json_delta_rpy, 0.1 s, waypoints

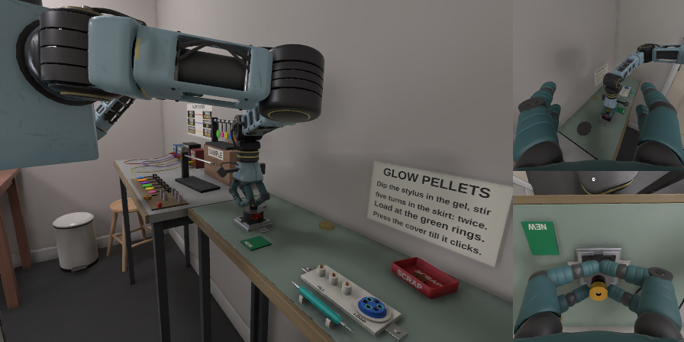R 448 -174 52, 0 0 -100, 27 96 0, 0, tips 19 -6 109, 19 7 109, -19 18 109, -19 -18 109. L 443 93 381, 25 -96 -13, -97 -25 -4, 112, tips 19 66 131, 19 -66 131, -19 -66 131, -19 66 131. Base. Camera -57 -646 316, 73 64 -22, 66 -75 2

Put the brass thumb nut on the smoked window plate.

{"right": {"position": {"x": -0.1, "y": 0.2, "z": -0.3}, "rotation": {"roll": 0.0, "pitch": 0.1, "yaw": 2.0}, "grip": 0.01, "thumb": {"thumb_x": 0.0, "thumb_y": -4.0, "thumb_z": 0.0}, "index": {"index_x": 0.0, "index_y": 3.0, "index_z": -1.0}, "middle": {"middle_x": 0.0, "middle_y": -1.6, "middle_z": -0.8}, "ring": {"ring_x": 0.0, "ring_y": 1.0, "ring_z": -1.0}}, "left": {"position": {"x": 0.0, "y": 0.2, "z": 0.0}}, "base": {"forward": 0.1, "left": -0.5, "turn_left": 0.0}}
